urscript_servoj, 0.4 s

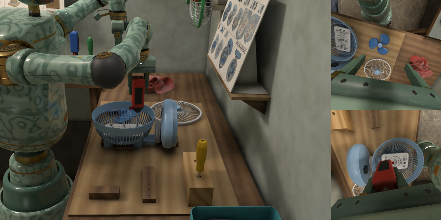R joints 105 29 -83 108 141 -121 23, 436 -94 241, -2 0 -100, -99 -14 2, 42. L joints 131 55 -95 129 -101 116 -144, 351 211 310, 0 0 -100, 0 100 0, 110. Torso joints 296. Base. Camera 449 -1219 700, 7 90 -43, 100 -6 4
servoj([1.8341, 0.5094, -1.4544, 1.8855, 2.4554, -2.1095, 0.4004]) # right
rq_move(158) # right
servoj([2.2915, 0.9545, -1.6614, 2.2560, -1.7674, 2.0299, -2.5118]) # left
rq_move(0) # left
set_torso([0.296])
set_base([0.000, 0.000, 0.0000])

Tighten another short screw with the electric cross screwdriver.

servoj([1.8510, 0.5092, -1.4527, 1.8812, 2.4753, -2.1168, 0.3946]) # right
rq_move(182) # right
servoj([2.2900, 0.9555, -1.6620, 2.2574, -1.7682, 2.0284, -2.5109]) # left
set_base([0.000, 0.000, -0.0002])
